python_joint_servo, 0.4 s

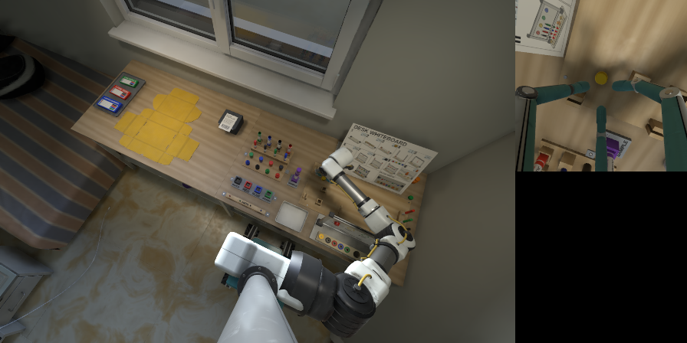R joints 49 33 -76 94 49 -80 -110, 574 -134 77, 11 0 -99, -98 17 -11, 38, tips 0 -26 199, 22 12 199, -22 13 199. Torso joints 499. Base. Camera 28 16 1252, 33 16 -93, 42 -91 0
arm.servo_j([0.847, 0.573, -1.322, 1.644, 0.864, -1.394, -1.920])
arm.gripper.move(0.038)
arm.move_thumb(0.000, -0.026, 0.199)
arm.move_index(0.022, 0.012, 0.199)
arm.move_middle(-0.022, 0.013, 0.199)
torso.move(0.499)
base.move(0.000, 0.000, 0.000)

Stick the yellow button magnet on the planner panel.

arm.servo_j([0.874, 0.489, -1.320, 1.431, 0.976, -1.390, -2.022])
